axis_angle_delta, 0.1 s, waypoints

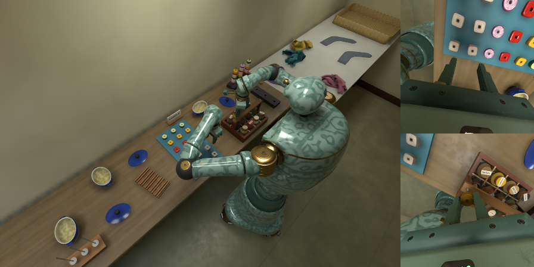R 374 10 1063, 0 0 -100, 68 -73 0, 26. L 375 217 1003, -1 0 -100, 100 0 -1, 44. Base. Camera -40 714 1958, 41 -41 -82, -68 -73 2

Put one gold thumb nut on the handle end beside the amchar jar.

right position: 0.1 0.0 0.1; rotation: 0.00 0.00 1.00 18.5; gripper: 0.0
left position: 0.0 0.0 0.0; rotation: -0.37 -0.93 -0.02 0.6
base: 0.0 0.0 0.0
